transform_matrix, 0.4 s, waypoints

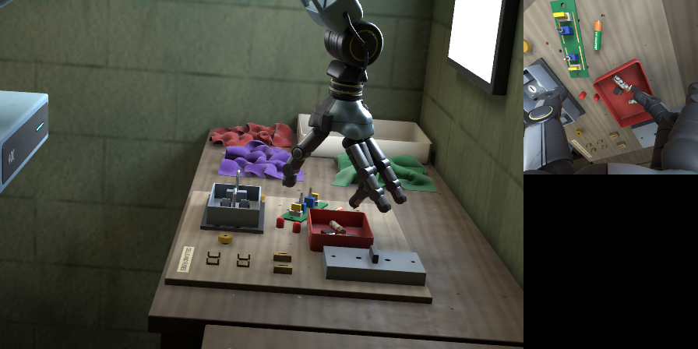R 683 289 895, -4 4 -100, 82 -57 -6, 116, tips 0 -88 175, 30 125 157, 0 51 178, -30 122 160. Camera 444 -1261 1326, 7 96 -26, 100 -5 7
matrix: 0.576 0.816 -0.044 0.683 0.817 -0.575 0.044 0.289 0.010 -0.061 -0.998 0.895; gripper: 0.116; thumb: 0.000 -0.088 0.175; index: 0.030 0.125 0.157; middle: 0.000 0.051 0.178; ring: -0.030 0.122 0.160

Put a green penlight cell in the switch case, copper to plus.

matrix: -0.130 0.991 -0.023 0.695 0.991 0.130 0.000 0.338 0.003 -0.023 -1.000 0.895; gripper: 0.090; thumb: 0.000 -0.072 0.175; index: 0.030 0.124 0.157; middle: 0.000 0.040 0.178; ring: -0.030 0.125 0.157
